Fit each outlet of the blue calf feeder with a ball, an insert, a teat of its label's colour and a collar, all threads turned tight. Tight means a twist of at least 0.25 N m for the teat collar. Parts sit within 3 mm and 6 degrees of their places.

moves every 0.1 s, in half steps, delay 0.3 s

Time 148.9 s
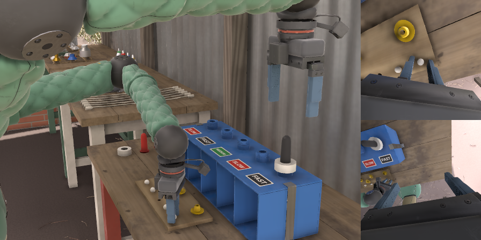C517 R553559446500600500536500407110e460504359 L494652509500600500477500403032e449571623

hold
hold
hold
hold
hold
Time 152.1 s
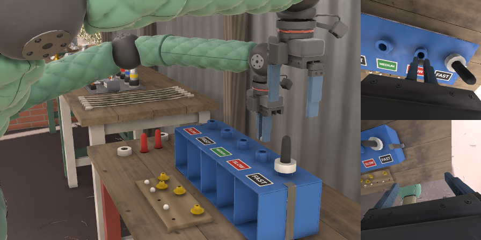C517 R553559446500600500536500407110e459504359 L556604525500600500537500407014e456551604

L497518503
L497528503
L497530500
L497524500
L498512501500500500516
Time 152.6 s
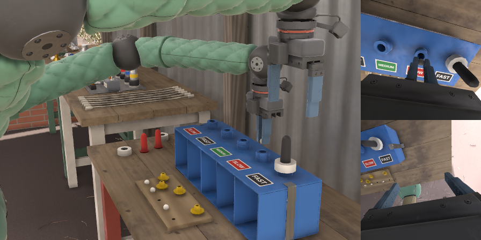C517 R553559446500600500536500407110e460504359 L556607526500600500537500407014e456553604

L497504503
hold
hold
hold
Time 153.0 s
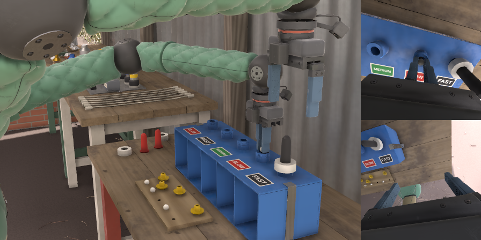C517 R553559446500600500536500407110e459504359 L556611526500600500537500407017e456555605

hold
hold
L496482501500500500505
L492468499e504490486
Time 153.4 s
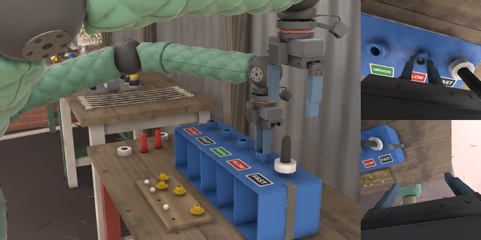C517 R553559446500600500536500407110e460504359 L556612526500600500537500407030e456555605

L473460496
L452464492
L429484488
L412510484e482502532
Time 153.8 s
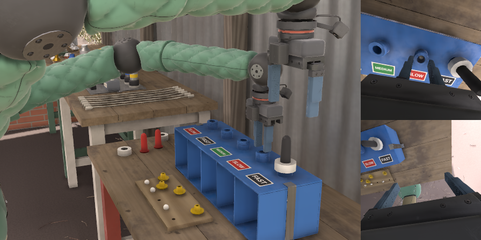C517 R553559446500600500536500407110e460504359 L555608525500600500537500407035e455552605

L401528480e482504532
L395532479e481506534
L393532479
L393534479
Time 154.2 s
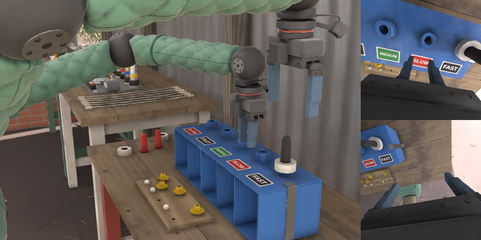C517 R553559446500600500536500407110e460504359 L540607522500600500537500407035e450550614

L411544482
L430560487e500526513
L457580494
L477594498
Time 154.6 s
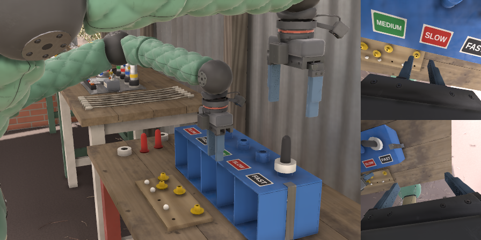C517 R553559446500600500536500407110e460504359 L518615517501600500537500407035e445551621

L492592499
L494576499e516546495
L497552500
L496530501
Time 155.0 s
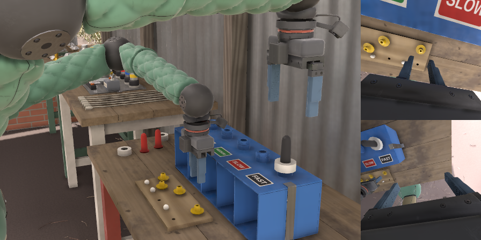C517 R553559446500600500536500407110e460504359 L511633516500600500537500407035e446560623

L497512500
hold
hold
hold
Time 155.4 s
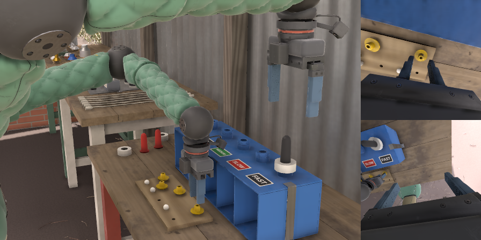C517 R553559446500600500536500407110e460504359 L510643516500600500537500407035e447564623

hold
L498506501
L498514501
L497522500
L497524500
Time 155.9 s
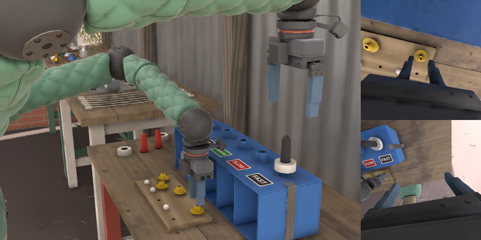C517 R553559446500600500536500407110e460504359 L511644516500600500537500407035e448564623

L497520503
L497510503
L498502501
hold
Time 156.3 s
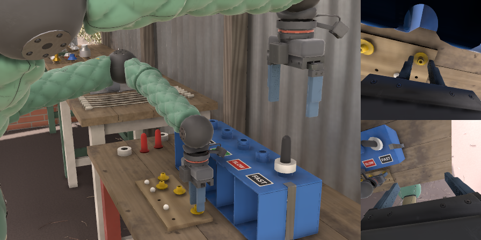C517 R553559446500600500536500407110e460504359 L510649516500600500537500407035e448567623

L497496500500500500465
hold
hold
L498498501
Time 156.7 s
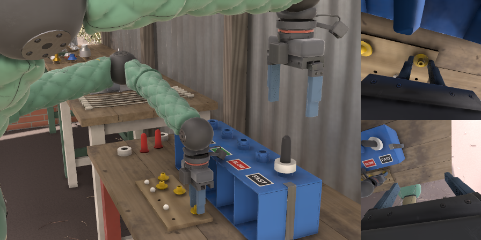C517 R553559446500600500536500407110e460504359 L510650516500600500537500407034e448568623

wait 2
L498486501
L498470501e502488493
L498442501e497476497
L497420500e495466497
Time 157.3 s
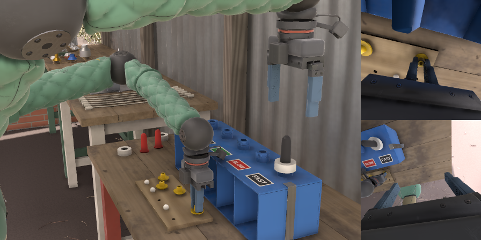C517 R553559446500600500536500407110e460504359 L510649516500600500537500407015e448567623

L496404501e493460495
L498396501e492456494
L503400503e494460492
L510404502
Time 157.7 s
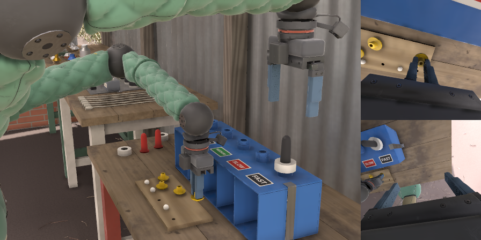C517 R553559446500600500536500407110e460504359 L510634516500600500537500407015e446559623

L529422507
L553440511
L576454518e520496468
L589464520e525500461
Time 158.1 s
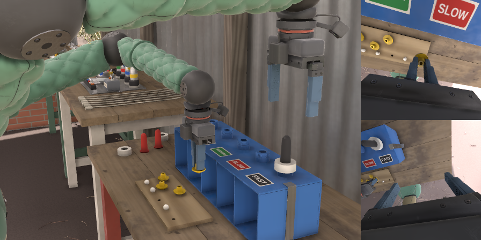C517 R553559446500600500536500407110e460504359 L513615517500600500537500407015e444550622

L595466521e530506458
L596468520e535512451
L592476521500500497500e535514451
L587486522e537516447
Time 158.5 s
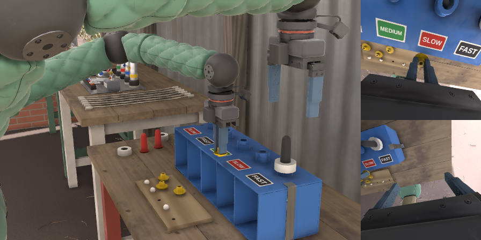C517 R553559446500600500536500407110e460504359 L532607520499600500537500407015e448549615

L574494517
L557500513
L535506508
L515510506
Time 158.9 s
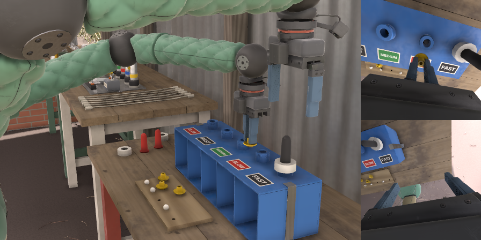C517 R553559446500600500536500407110e460504359 L551604524499600500537500407015e454550607

L503508503
hold
hold
hold
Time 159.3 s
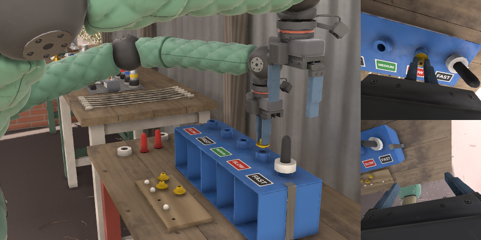C517 R553559446500600500536500407110e459504359 L556606526500600500537500407015e456552604

L497504500
L497512500
L498514501
L497510503
L497508503
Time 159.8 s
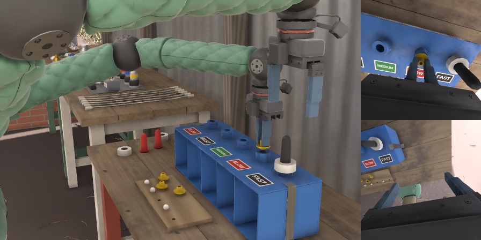C517 R553559446500600500536500407110e460504359 L556608525500600500537500407015e456553604

L496508501
hold
hold
L498498501
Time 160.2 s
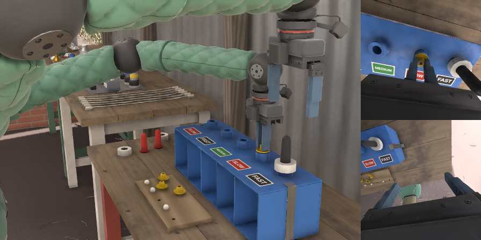C517 R553559446500600500536500407110e460504359 L556610525500600500537500407015e456555605

hold
L498498501500500500516
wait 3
L496496501
hold
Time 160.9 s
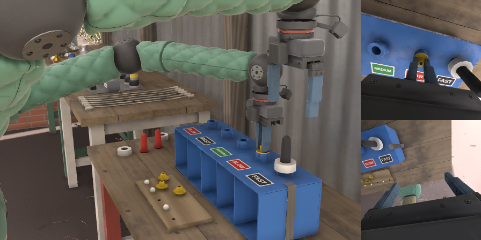C517 R553559446500600500536500407110e460504359 L556610525500600500537500407029e456555605

hold
hold
L497482503500500500515
L494468505e503490487
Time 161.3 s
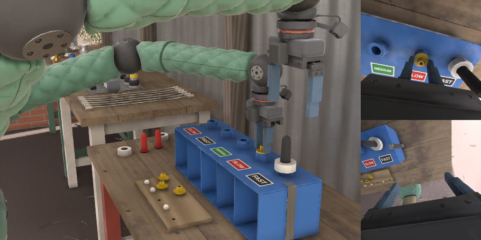C517 R553559446500600500536500407110e460504359 L556610525500600500537500407031e456555605

L482460520
L469460538
L452474562
L441490576e459504570
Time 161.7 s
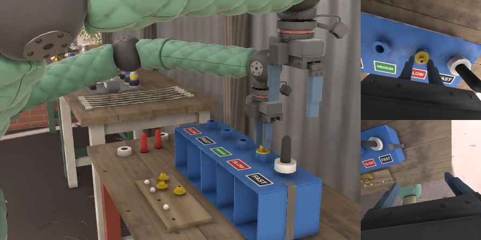C517 R553559446500600500536500407110e460504359 L555606527500600500537500407031e455551606

L434502587e451508579
L430506588e448512579
L428508589e442512578
L430508591e440514575
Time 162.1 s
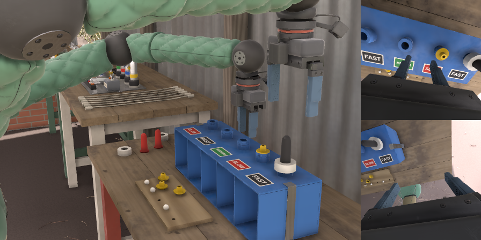C517 R553559446500600500536500407110e460504359 L544603542500600500537500407046e444550622

L431508590e437516572
L430510591e434520571
L431508590e432516566
L431508590
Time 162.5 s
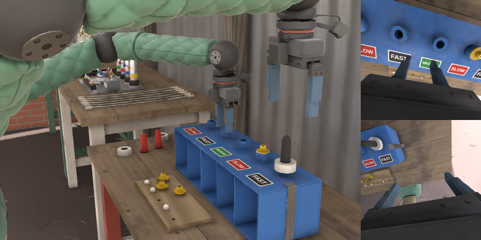C517 R553559446500600500536500407110e460504359 L529606560500600500537500407046e429551639

L430508591
L430508588
L431508590e422518553
L431508590e420516550
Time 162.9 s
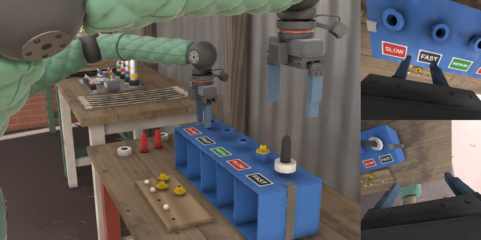C517 R553559446500600500536500407110e460504359 L515608579500600500537500407046e412554654

L431506590e419518546
L431508590
L430510591
L431510587
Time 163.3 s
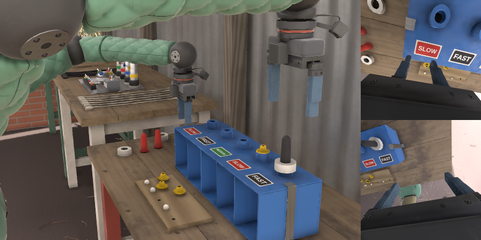C517 R553559446500600500536500407110e460504358 L501610598500600500537500407046e393557666

L435520584e422526530
L439530578e429526524
L439542578e428532522
L439548578e428536520
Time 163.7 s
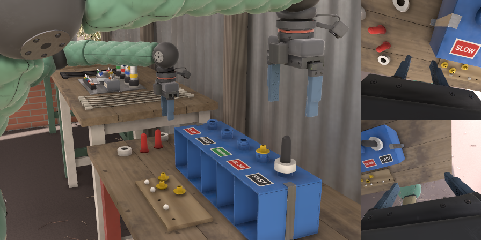C517 R553558446500600500536500407110e460504359 L486613617500600500537500407046e373563674

L438552579
L440550575
L449542564
L459534551
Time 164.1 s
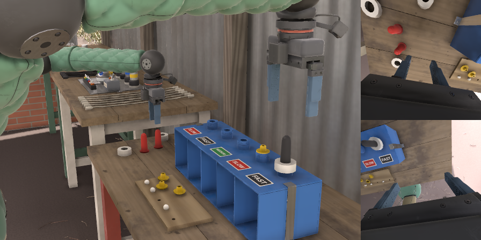C517 R553559446500600500536500407110e460504359 L474624633500600500537500407046e355570679

L472526533
L485518517
L495510504
hold
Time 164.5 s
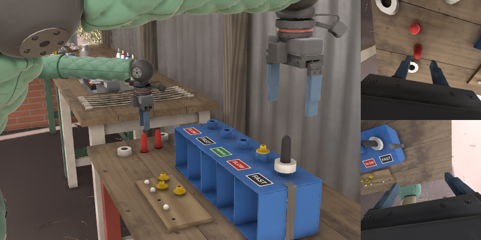C517 R553558446500600500536500407110e460504359 L465631644500600500537500407046e345575680

hold
hold
hold
hold
L500496497
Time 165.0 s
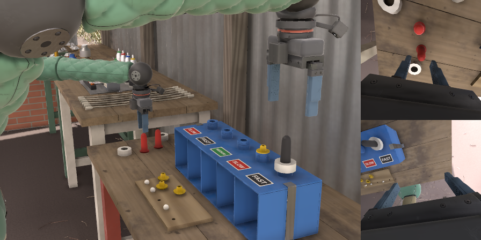C517 R553558446500600500536500407110e460504359 L464634645500600500537500407046e343577680

hold
L500496497
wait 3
L499508498
L499520498e510498500
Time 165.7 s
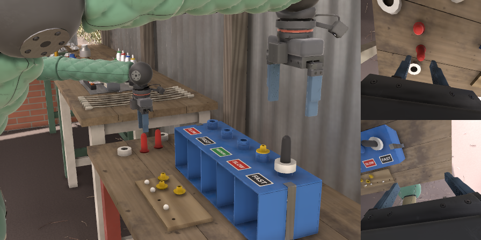C517 R553558446500600500536500407110e460504359 L465633645500600500537500407046e343577680

L499538498
L499548498
L499558498
L499560498
L499550498
